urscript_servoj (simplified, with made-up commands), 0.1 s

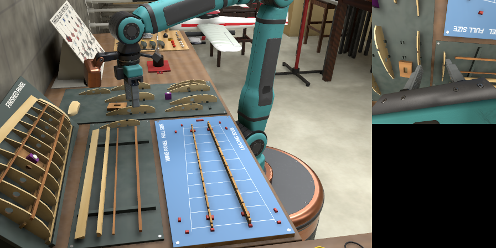R joints -18 -11 114 1 77 3, 515 146 70, 0 1 -100, -26 97 1, 57. Camera 536 1162 538, -16 -86 -49, -98 19 0
servoj([-0.3061, -0.1942, 1.9851, 0.0119, 1.3459, 0.0446])
rq_move(122)

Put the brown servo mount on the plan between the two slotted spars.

servoj([-0.2029, -0.1727, 1.9678, 0.0038, 1.3456, 0.1262])
